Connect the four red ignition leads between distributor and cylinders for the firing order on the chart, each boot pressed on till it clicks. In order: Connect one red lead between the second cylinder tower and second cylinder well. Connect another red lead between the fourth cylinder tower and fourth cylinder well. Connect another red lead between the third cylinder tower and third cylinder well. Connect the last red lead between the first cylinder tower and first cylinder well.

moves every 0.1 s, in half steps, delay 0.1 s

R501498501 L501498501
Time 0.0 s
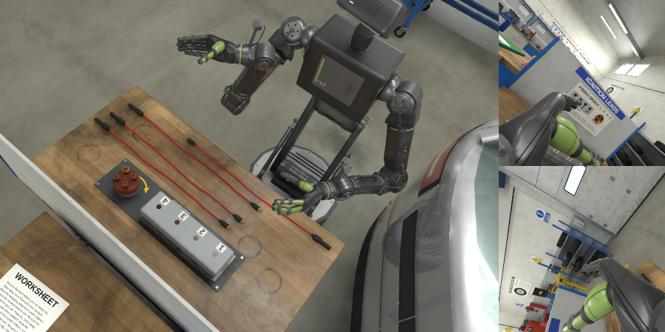C560 R483713471417489445444519581096t515488623i521606624m504606625r487607622l472604602e522787490 L556766391404496528527520594096t515512623i521394624m504394625r487393622l472396602e671806427

R501492501 L501492501
R501478501e500480500 L501478501e499482499
R501464504e500466503 L501462501e500464500
R501458504e503462506 L500458503e501454501
R501468501e503470503 L500468503e501464501
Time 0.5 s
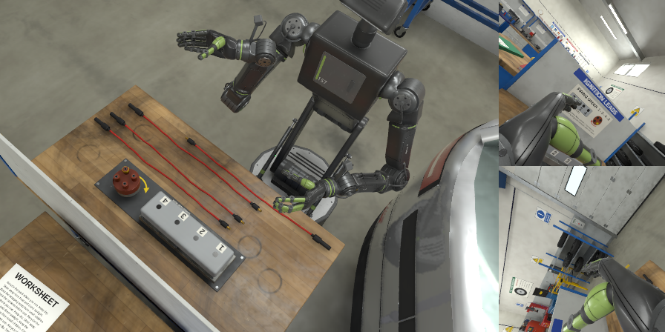C560 R483706471417489445444519581096t515488623i521606624m504606625r487607622l472604602e522781490 L556760391404496528527520594096t515512623i521394624m504394625r487393622l472396602e671800427

R501482501e501484501 L501482501e501482499
hold
hold
hold
hold
hold
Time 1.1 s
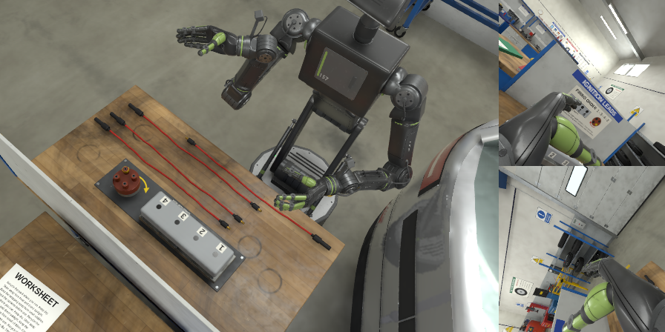C560 R483704471417489445444519581096t515488623i521606624m504606625r487607622l472604602e522779490 L556758391404496528527520594096t515512623i521394624m504394625r487393622l472396602e671798427

B502496500
B507486499
B512475497
B517464496
B521455495
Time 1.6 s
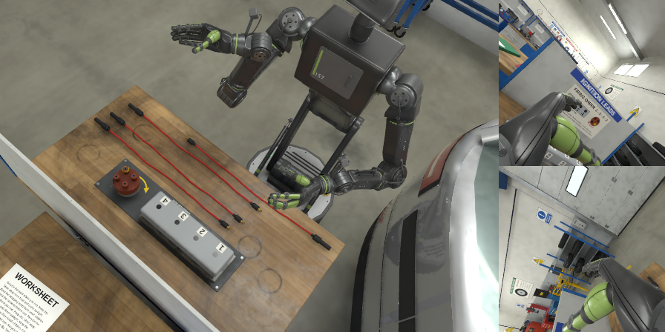C560 R473704474417489446445519581096t515488623i521606624m504606625r487607622l472604602e512779493 L546758393404495529527520594096t515512623i521394624m504394625r487393622l472396602e660798429

B525448495
B527444494
B528442494
B528442494
B527444494
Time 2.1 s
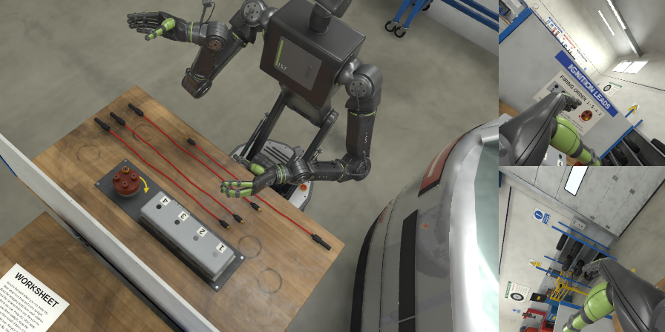C560 R439704484415490448447519582096t515488623i521606624m504606625r487607622l472604602e479779502 L510758401405496531529520594096t515512623i521394624m504394625r487393622l472396602e626798434

B524449495
B521456496
B517465496
B512475497
L510498498 B506487499
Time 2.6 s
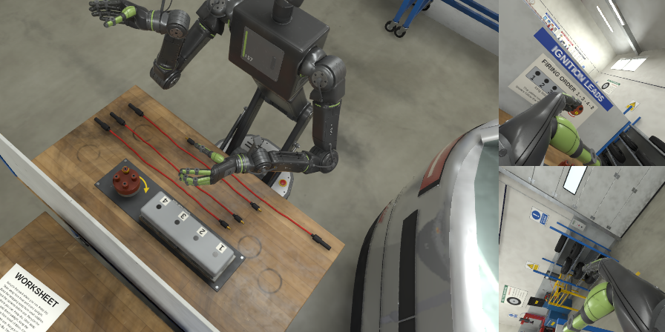C560 R414705492415490449448519583096t515488623i521606624m504606625r487607622l472604602e456778509 L484758409405496532531520593096t515512623i521394624m504394625r487393622l472396602e602798439

hold
hold
hold
hold
hold
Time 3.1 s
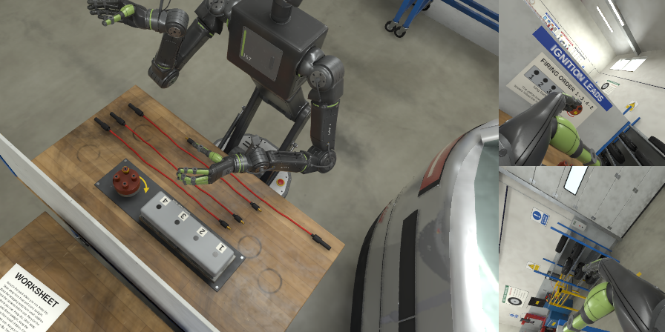C560 R415704492415489449448519583096t515488623i521606624m504606625r487607622l472604602e455779509 L485758408405495532531520593096t515512623i521394624m504394625r487393622l472396602e601798440

hold
hold
hold
hold
hold
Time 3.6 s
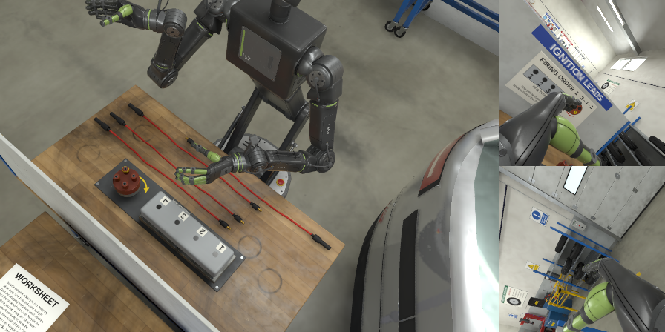C560 R414704492415489449448519583096t515488623i521606624m504606625r487607622l472604602e455779509 L484758408405496532531520593096t515512623i521394624m504394625r487393622l472396602e601798440

Lm500501500
Li498500500m500515500r500508501l500501501
Li496500500m500547485r500538496l502520507
Li495500500m501555465r502563471l505552498
Lm502541453r502553450l507562471
Li498500500m502517464r502526452l505541452
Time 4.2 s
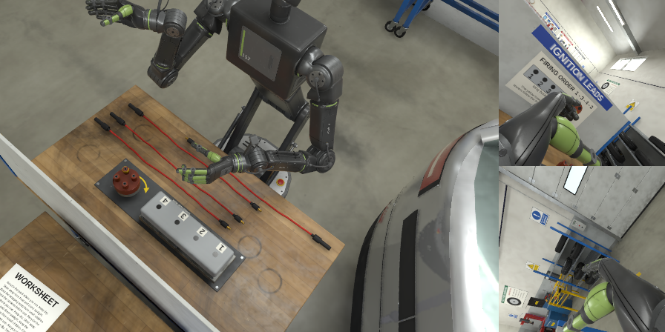C560 R414704492415489449448519583096t515488623i521606624m504606625r487607622l472604602e455779509 L484758408405496532531520593076t515512623i517395624m505447601r488447606l475435607e601798440

Lm501505483r501505473l502514462
Lm501502495l500500483
hold
Rm500499500 Lr500500499l500499498
Ri498500500m500485500r500492501l500499501 Lr500499499l501499499
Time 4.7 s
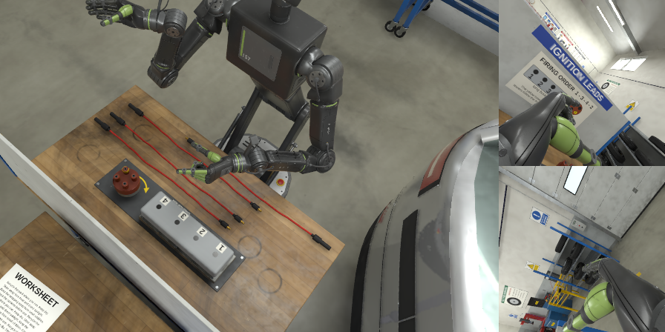C560 R414704492415489449448519583096t515488623i521606624m504606625r487607622l472604602e455779509 L484758408405496532531520593072t515512623i515395624m507457575r490460567l478461561e601798440

Ri496500500m500453485r500462496l502480507 Ll501500499
Ri495500500m501445465r502437471l505448498
Rm502458453r502447450l507438471
Ri498500500m502483464r502474452l505459452
Rm501495483r501496473l502486462
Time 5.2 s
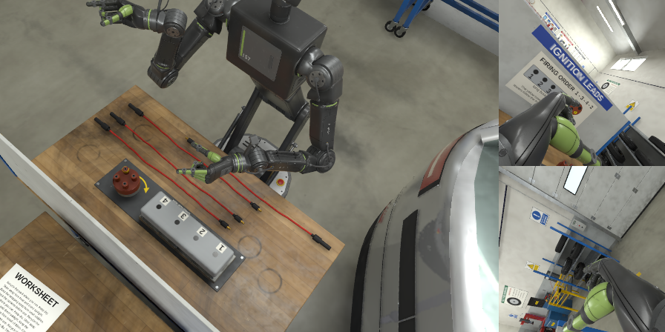C560 R414704492415490449448519583072t515488623i516604624m506545580r489540576l479538578e455779509 L484758408405496532531520593072t515512623i515395624m507457575r490460566l479461560e601798439

Rm501499495l500500483
hold
R500502500503500500500t500511501i500489501m500500499r500500498l501501498 L501498501497500497500t500489501i500511501
R498508496508498500500r500500499 L503498503494500492500t500488501
R497516492520498499500t500514501i500487501 L506498503491500486500t500486501i500513501
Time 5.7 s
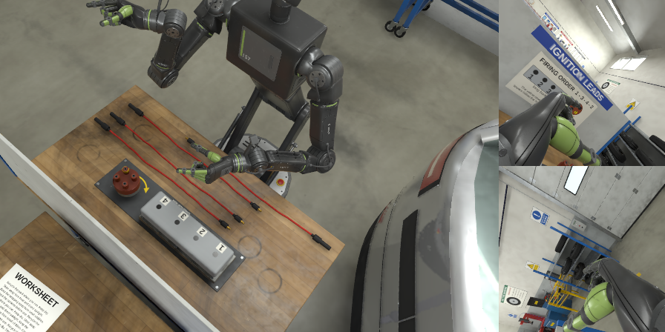C560 R414705491415491448447517583059t515496624i516596625m506544574r490540566l479539560e455779510 L484758408405499532531521593058t515503624i516404625m507457575r490460566l479461560e601797439

R494526489530496497500t500512500i500487500l500500499 L510500501486500480500t500488500i500513500
R492534485535496497500t500513500i500487500e517528517 L514502502484500475500t500487500i500513500
R492538485537494498500t500513500i500488500e521530519 L517506502484500475500t500488500i500512500
R493538483537494498500t500512500i500489500e512526529 L520510502483502474500t500489500i500512500
R494538486540494498500t500509500i500495500e516526525 L523512502483502474500t500490500i500505500
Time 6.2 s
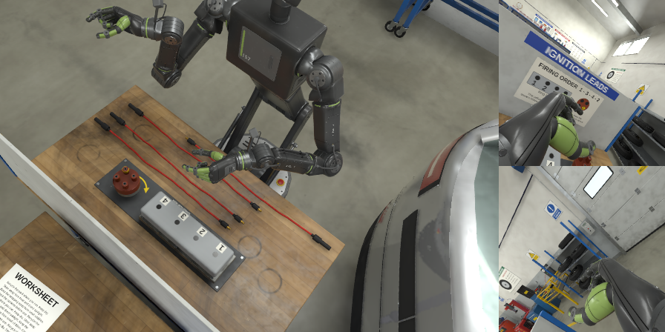C560 R412715487417510445444492582031t515515625i516577625m506544574r490540566l479539560e457785516 L488761408408523531537526589031t515485624i515423625m507457575r490460566l479461560e607791431

R494542486540494498500t500502500i500496500e524528518 L526514504483500474500t500492500i500505500
R495544488538494496500t500502500e514524526 L529518504483500474500t500498500i500503500
R497542489537494498500i500496500 L529518504484500475500t500501500i500501500
R497544489537492498500t501510498i501489498m500500498r500500498l500500498 L529518504484502475500t500494499i500507499m500500499r500500499l500500499
R497546492538492496500t500504499i500496499m500500499r500500499l501500500 L529520504483502474500t500499500i499500500r500500499
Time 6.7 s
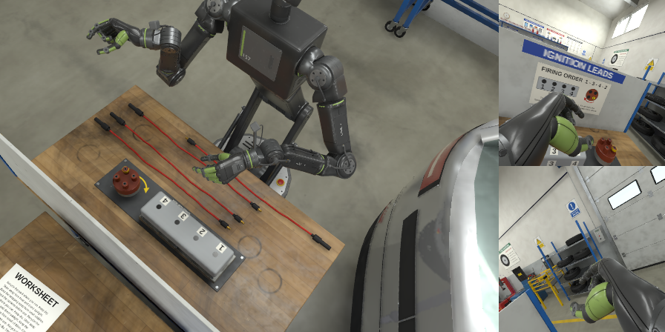C560 R410728483421532447439465571021t515521624i516570625m506544574r490540566l479539559e460791524 L495767409416548526544530585021t515479624i516428625m507457574r490460566l479461560e615783425

R498546493538492496500t499499500i499503500m500500501r500500501l500500501 L529520504483500474500t500493499i500507499
R498546493537492498500r500500501l500500501e494508543 L529520504484500473500t500501500i500498500r500500501
R500548494537490498500m500500501e494506546 L529520504483500474500m500500501r500500501
R500548497538490496500t500499500e497506543 L527520506483502474500
R501548499535490497500e498504541 L527522506484502475500
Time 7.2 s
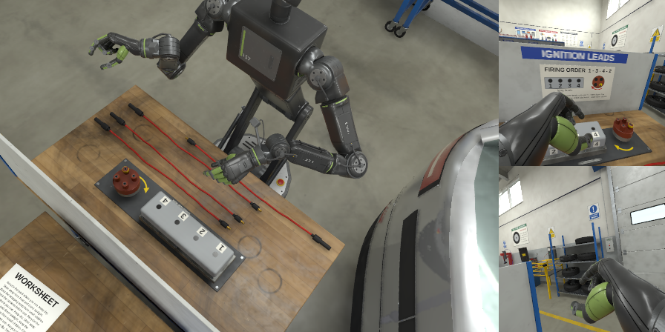C560 R410742481426551456432445549023t515521624i515573625m506544574r490540566l478539560e460794536 L503774409431570517552532580019t515477624i515429625m507457574r490460566l479461559e621776422

R503550497535490497500e498502541 L527520503484500475500
R504550498537490498500e497502540 L529522504483500474500
R504550501537490498500e497500540 L527520506484500473500
R503550503537490498500 L527522506484500473500
R504550504537488498500 L526520504483500474500
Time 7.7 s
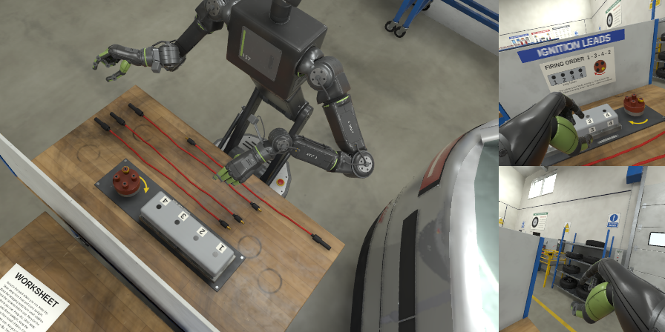C560 R411757482431566470428435522023t515521624i515573625m506544574r490540566l478539560e459794547 L511781409450586505559530575019t515477624i515429625m507457575r490460566l479461559e623771419

R507552504537488495500 L527522506483502474500
R510552506535488497500 L527522506484502475500
R509552508535486497500e494492543 L527522506484500475500
R510552509537486498500e493488544 L527524506483500474500
R511552512537486498500e495488539 L526524504483500474500
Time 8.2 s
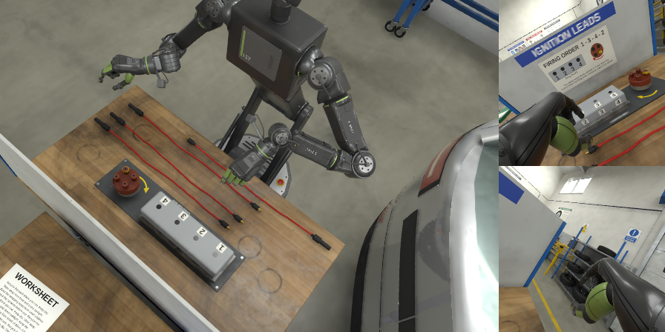C560 R413772484436575486425435491023t515521624i515573625m506544574r490540566l478539560e458793558 L519788409471595491566527570019t515477624i515429625m507457575r490460566l479461559e623770418

R511552512535486497500e496488537 L526524504484500473500
R512552513535486497500e495488536 L527524506484500473500
R514550515535484497500 L527524506483500474500
R515550516535484497500 L527524506484500475500
R517550517534484495500 L527524506484502475500
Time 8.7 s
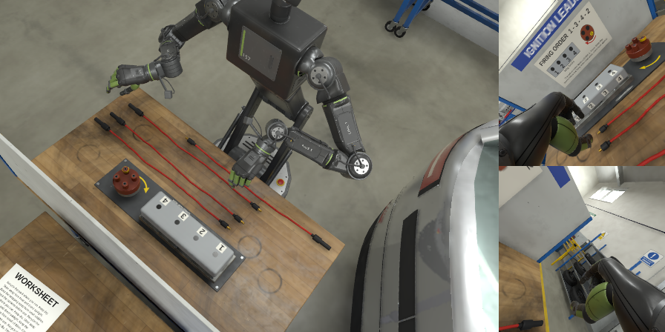C560 R416786488439579504427445460023t515521624i515573625m506544574r490540566l478539560e457790568 L527795409494597476572520566019t515477624i515429625m507457575r490460566l479461559e620771417

R518552519534484495500 L527526506483502474500
R518550522532484497500 L527528506483500474500
R518548522532482497500 L529528504484500473500
R520548523534482495500e489476530 L526534504484500473500
R521548524534480495500 L523540504483500474500
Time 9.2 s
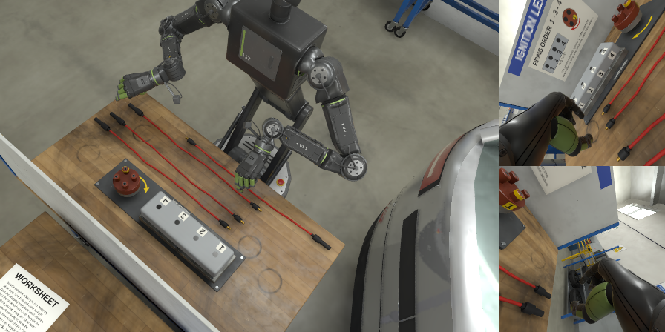C560 R421800494440578519433465434023t515521624i515573625m506544574r490540566l478539560e456785576 L535803410517591462577512563019t515477624i515429625m507457575r490460566l479461559e617774418

R521548527532480497500 L521548503483500474500
R524546527532480497500 L520552505484500475500
R524544527531480495500 L517548505484500475500e481520507
R523544528531480495500 L512538505483500474500e475520504
R521538527528482496500 L506528503486500477500
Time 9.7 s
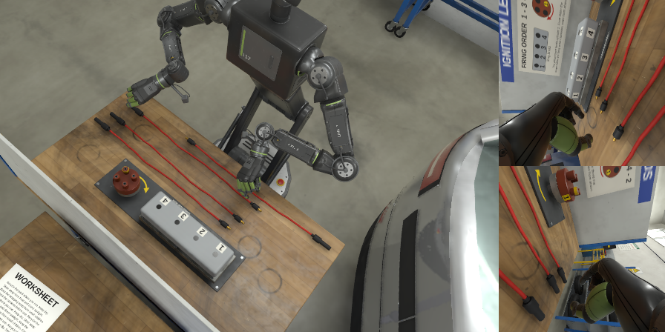C560 R426813502438573530447490416023t515521624i515573625m506544574r490540566l478539560e455780583 L540815410537577448579504562019t515477624i515429625m507457575r490460566l479461559e613780421

R517526520520486496500 L503516503489500482500
R511514512511492497500 L504508501494500489500
hold
L501500501499500499500
hold
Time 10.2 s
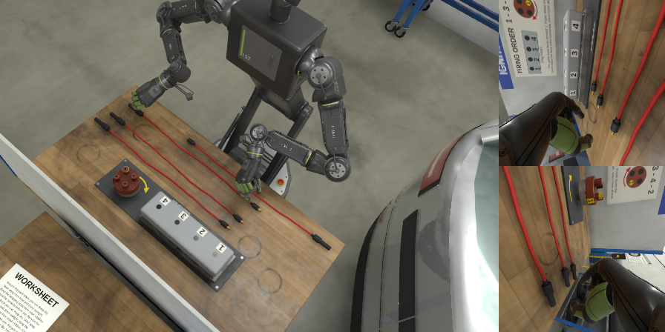C560 R429817505438571533453500412023t515521624i515573625m506544574r490540566l478539560e454777585 L541818410544571444579500562019t515477624i515429625m507457575r490460566l479461559e610782422

hold
hold
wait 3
R501506501500504500500 L504508498500496500500
R503520503500510500500 L508520497500492500500
R502540504500518500500 L514538494500484500500
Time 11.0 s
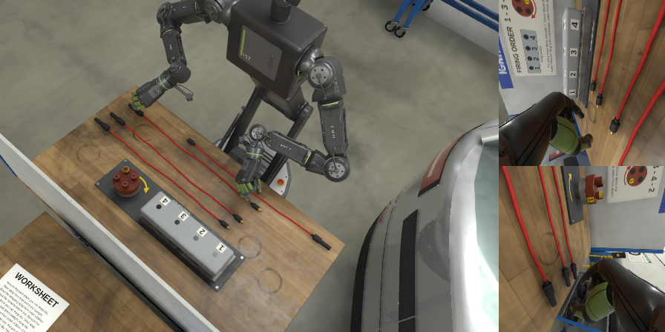C560 R429819505439571535450500414023t515521624i515573625m506544574r490540566l478539560e456779584 L542820410545570445577500564019t515477624i515429625m507457575r490460566l479461559e609783422

R500554506501524501500 L516554491501476501500
R500558506501524501500 L516558491500476503500
R502554504500518500500 L512552495499482501500
R502546504500510500500 L510542498
R500536503500504500500 L503534500500498500500
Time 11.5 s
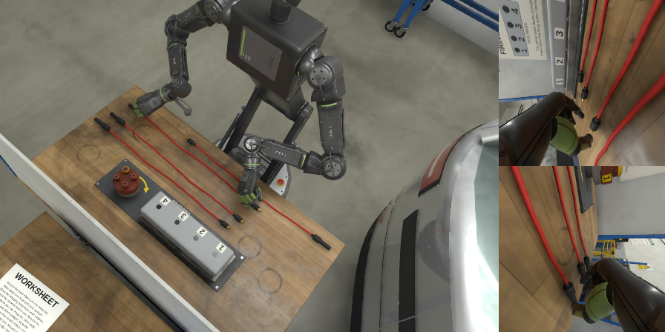C560 R429834506446571546435500424023t515521624i515573625m506544574r490540566l478539560e463789579 L545834408553571454565500576019t515477624i515429625m507457575r490460566l479461559e608788427

R501524501 L501524501e497502500
R503514500 L501514501
R501506501 L503506500
hold
hold
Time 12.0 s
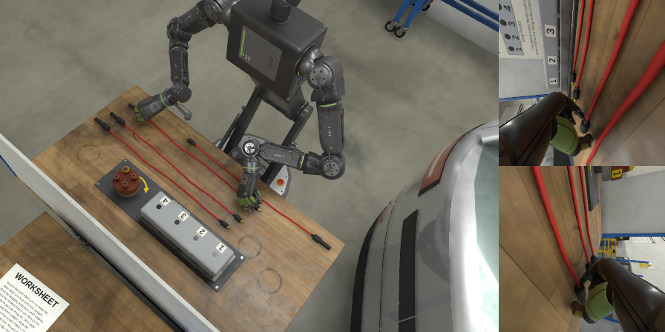C560 R429838507446570546435500424023t515521624i515573625m506544574r490540566l478539560e464790578 L545838408554571454565500576019t515477624i515429625m507457575r490460566l479461559e608788428

Rt500504500i500496500 Lt500496500i500503500
hold
Rt500504500 Lt500496500i500503500
Rt500503500i500496500 Lt500497500i500503500
Rt500503500i500496500 Lt500497500i500503500
Rt500503500i500496500 Lt500497500i500503500
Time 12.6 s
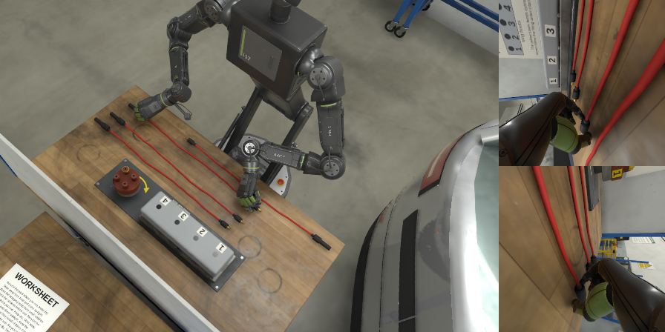C560 R429838507446571546435500424016t515525624i515568625m506543574r490540566l478539560e464790578 L545838408554571454565500576013t515472624i516432625m507457575r490460566l479461559e608788428

Rt500503500i500496500 Lt500497500i500503500
Rt500503500i500496500 Lt500497500i500503500
Rt500503500i500495500 Lt500497500i500503500
Rt500499500i500499500 Lt500502500i500503500
Rt501510497i502489496m500500499r500500499l501500499 Li500504500
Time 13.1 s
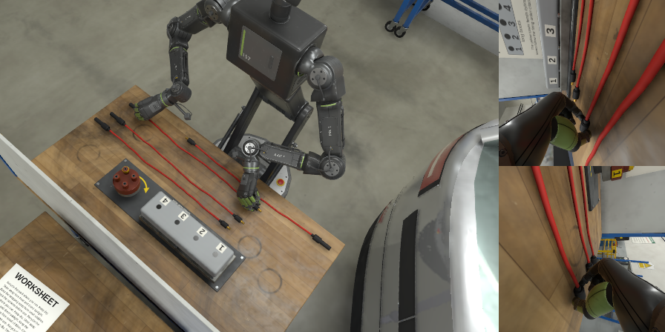C560 R429838507446571546435500424010t515529624i515564626m506543574r490540566l478539560e464790578 L545838408554571454565500576007t515468624i516436625m507457575r490460566l479461559e608788428

Rt502522492i504478491m500500497r500500497l501500497 Lt500494499i500505499m500500499r500500499
Rt503531488i505471487 Lt501481494i502516494m500500497r500500497l500499498
Rm500500497r500500497l501500497 Lt503470488i505525488l501500497
Rm500500497r500500497l501500497 Lt504470487i506528486m500500497r500500497l501500497
Rm500500497 Lm500500497r500500497l501499498
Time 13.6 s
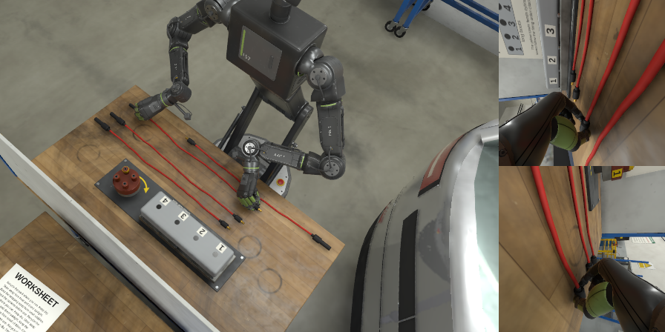C560 R429838507446571546435500424004t514533623i517559624m506544571r490540563l479539556e464790578 L545838408554571454565500576002t515466623i516441624m507457572r490460564l479461557e608788428

Rt504527488m500500497r500500497l500500498 Lm500500497r500500497l500500498
Rt505526488m500500497r500500497l500500498 Lm500500497r500500497l500500498
Lm500500497r500500497l500500498
Rt505525489m500500497r500501498l500501498
Lm500500497r500499498l500499498
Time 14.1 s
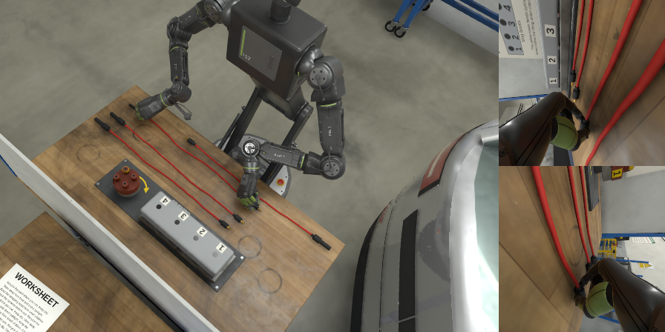C560 R429838507446571546435500424002t515535623i517559624m506544566r490540558l479539553e464790578 L545838408554571454565500576000t515464623i516441624m507456567r490460559l479460554e608788428

hold
Rm500501498r499501499l500501499 L501496501m500500497r500499498
hold
Lm500499498r499499499l500499499
Rr500501499l500501499
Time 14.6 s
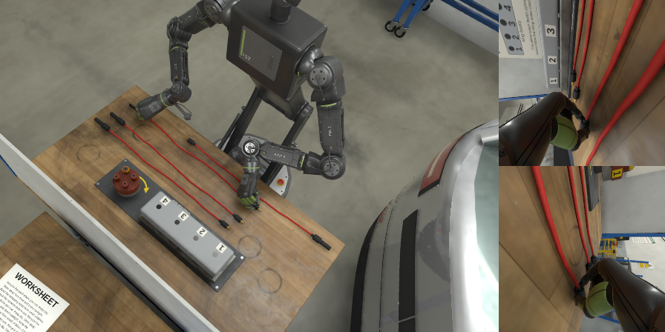C560 R429838507446571546435500424003t515535623i517559624m507545563r490542557l478541551e464790578 L546838408554571454565500576000t515464623i516441624m507456563r490459557l478459551e608788428

hold
R500492500499502499500 L501492501500498503500r500498499
R500480500496500496500e488488505 L500482500503498505500
R499460499489500488500 L500462500509498514500
R496440499483498477500 L500440497513496525500
R496426499478498470500 L500424494517492532500
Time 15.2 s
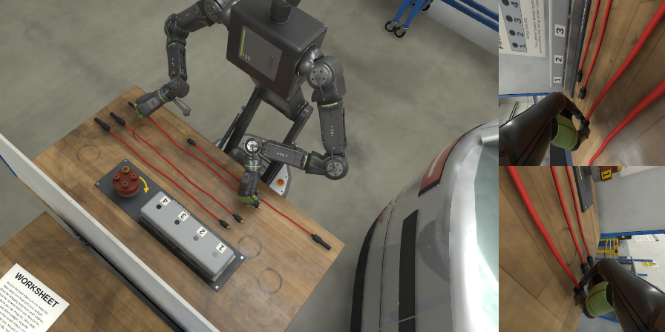C560 R428830506453579541435501424003t515535623i517559624m507545563r490542556l478542550e460785581 L545830408547579459563502577000t515464623i516441624m507455563r490457556l478459551e612785426

R494418497476498470500 L498418493519492533500
R491422492476498470500 L494422489519494533500e533462478
R485430481477496469500 L488430481518494534500e527462479
R480444471477496469500 L479444473518492534500
R474458466477498469500 L473458468520492534500
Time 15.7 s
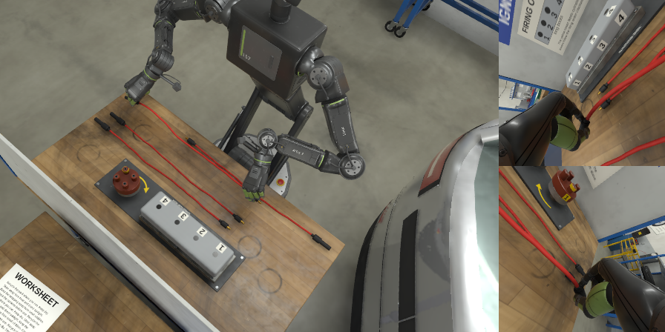C560 R426813501477595520438502422003t515535623i517559624m507545563r490542556l478542550e451772587 L541812404522595477557507582000t515464623i516441624m507455563r490457556l478459551e620776421

R472468465475498467500t505525489r500501500 L470468465520492534500
R472472462475498467500 L471472463519492536500
R472474462477498469500 L471474466518494534500
R472474462476498470500 L472474465518494534500
R474474463474498469500 L470474465519492536500
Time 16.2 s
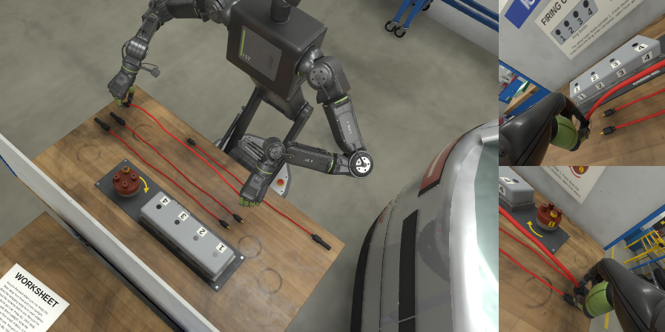C560 R419806490506600499440503420003t516535623i517559624m507545563r490543556l478542550e447770584 L531805396492600496549508587000t515464623i516441624m507455563r490457556l478459551e623772420

R472474462474498469500 L468474469519492536500
R471474466474498469500 L458476481519494533500
R473478473476498470500 L443480498519494533500
R476484482477498469500 L429482520518492534500e461534508
R480490490477498469500 L419486540518492534500e450546514
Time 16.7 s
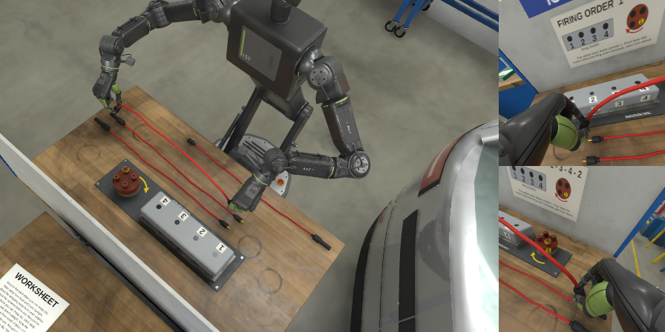C560 R413800481535591477442502418003t516535623i517559624m507545563r490543556l478542550e445772577 L516799393461591512540505591000t515464623i516441624m507455563r490457556l478459551e619777421

R481494497476498470500 L414490552518492534500e442556523
R484494499474498469500 L411492557519492536500e437560532
R486494498479500473500 L411492557517494532500
R487494496485500478500 L411494557514496526500
R488492495491500486500 L411492557510496519500
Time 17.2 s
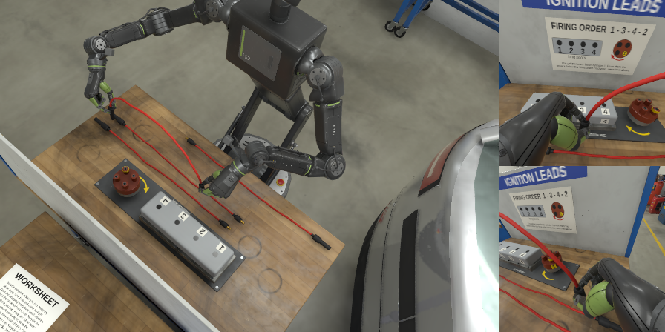C560 R409798479557573461443500418003t516535623i517559624m507545563r490543556l478542550e446777572 L491797408436574523534500594000t515464623i516441624m507455563r490457556l478459551e601791429

R490490494 L411488557
R490488494 L408488558
R490488494 L408488558e398506519
R490490494 L408488558e402496517
R491490495 L410486556e408482504
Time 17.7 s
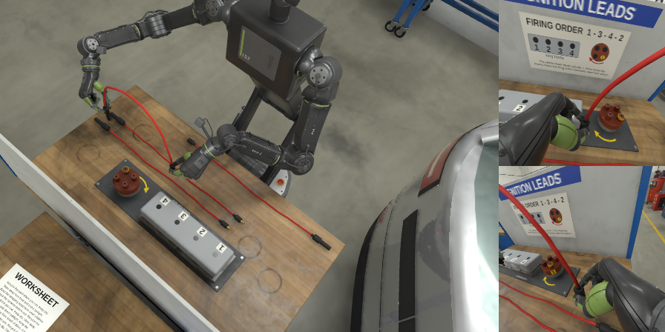C560 R405796477559570460443500418003t516535623i517559624m507545563r490543556l478542550e444776568 L466794424433571523533500594000t515464623i516441624m507455563r490457556l478459551e575795435

R490488494 L410486556e408478507
R490490491 L410488553e406478521
R486504482 L409490539e411476528
R483522468 L410492511e420458506
R477542453 L416500476e436438472
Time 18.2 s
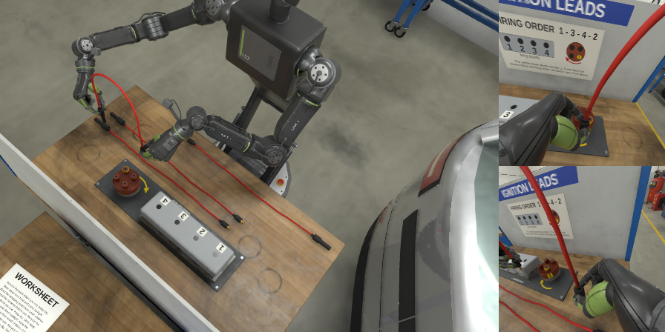C560 R401797473559570460443500418003t516535623i517559624m507545563r490543556l478542550e442776561 L440792435433571523533500594000t515464623i516441624m507455563r490457556l478459551e552788439

R477558442 L426508442e448430456
R478558446 L440518425e458434460
R486542461 L454526432e466440469
R493520481500500503500 L469524451e473452482
R501506496 L486518471e484470491
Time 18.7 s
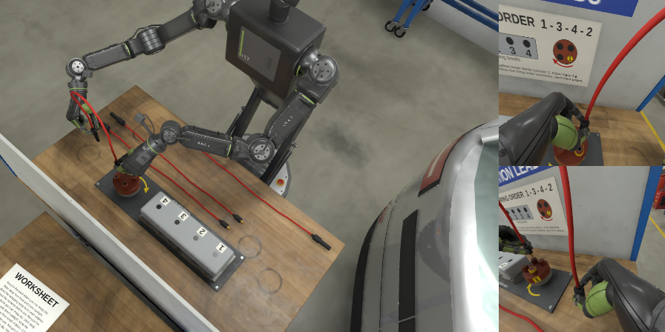C560 R395809461559570460444500417003t517535623i517559624m507545563r490543556l478542550e441777546 L424798420434571523533500594000t515464623i516441624m507455563r490457556l478459551e541772430

L496510486e490486496
hold
hold
L504498498
hold
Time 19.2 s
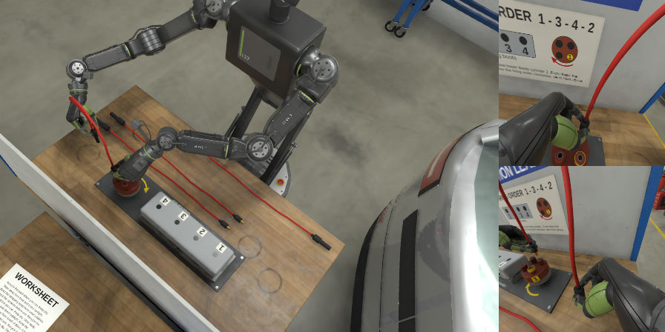C560 R395809461558571460444500417003t517534623i517559624m507545563r490543556l478542550e441777546 L423799418433571523533500594001t515464623i516441624m507455563r490457556l478459551e541770429

R503498500
hold
L504496501
hold
hold
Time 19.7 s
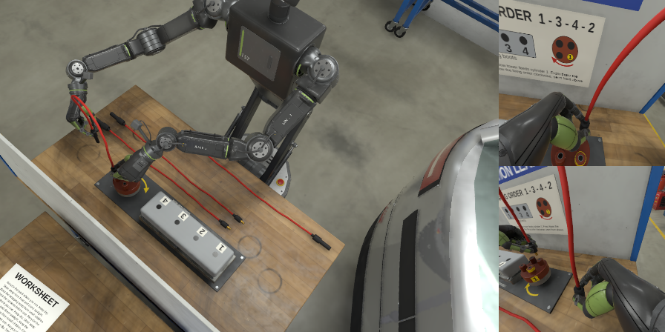C560 R395810461558571460444500417003t517534623i517559624m507545563r490543556l478542550e441777546 L423800418433571523533500594003t515466623i516440624m507455563r490457556l478459551e541770429

hold
hold
hold
hold
hold
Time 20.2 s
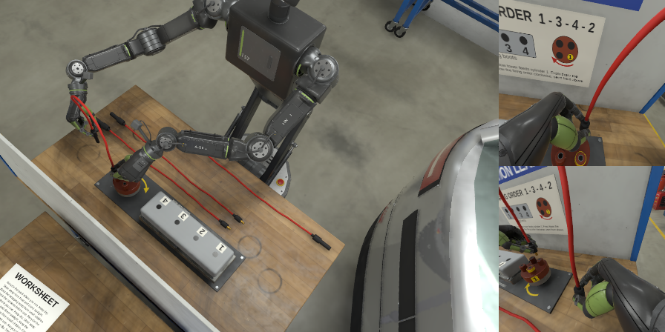C560 R395810461558571460444500417003t517534623i517559624m507545563r490543556l478542550e441777546 L423800418433571523533500594004t515466624i516439624m507455563r490457556l478459551e541770429

hold
hold
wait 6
L503502500
L503510500501500499500e494490497
L503512503e493488496
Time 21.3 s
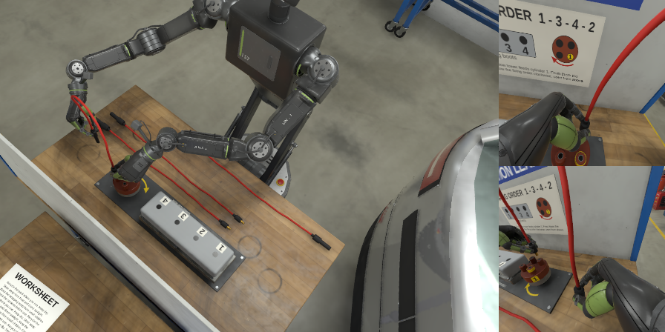C560 R395810461558571460444500417003t517534623i517559624m507545563r490543556l478542550e441777546 L423801418434571524533500594004t515466624i516439624m507455563r490457556l478459551e540770429

L503508500e494490497
L504506501e494494500
Lt505471487
hold
hold
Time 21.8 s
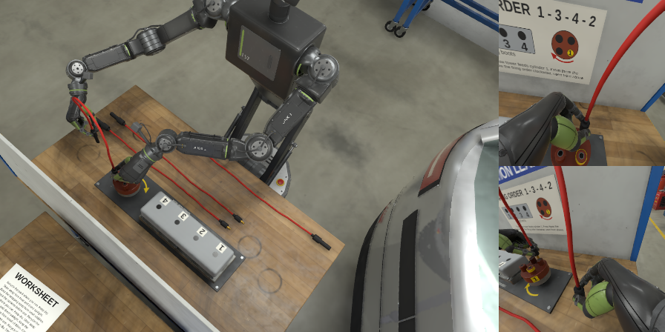C560 R395810461558571460444500417003t517534623i517559624m507545563r490543556l478542550e441777546 L423803418434571524533499594004t515466624i516439624m507455563r490457556l478459551e540769428

hold
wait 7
L503500500
L503504500e493492499
L501508501499500499500e491488498
L501508501e490490499
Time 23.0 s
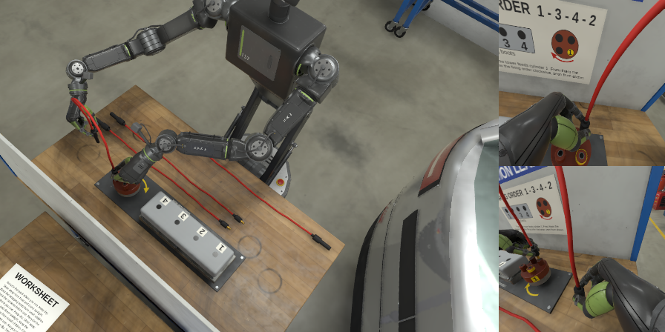C560 R395810461558571460444500417003t517534623i517559624m507545563r490543556l478542550e441777546 L423804418434571524533499594004t516466624i516439624m507455563r490457556l478459551e540768428

L503508503e492492500
L504506501500498497500e493492502
Li505527488e495494503
L503502500500500500500
hold
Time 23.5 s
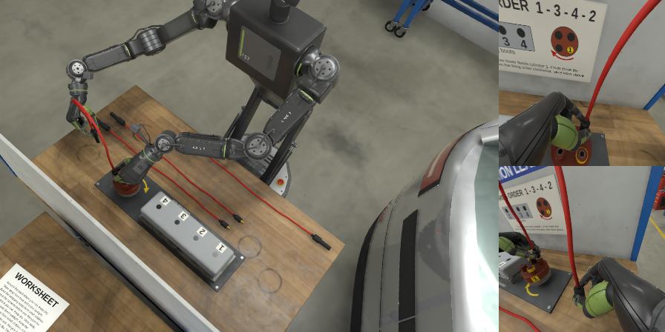C560 R395810461558571460444500417003t517534623i517559624m507545563r490543556l478542550e441777546 L423806418435573523533500595004t516466624i516439625m507455563r490457556l478459551e539766427

Lt503471487i505528486
hold
hold
hold
hold
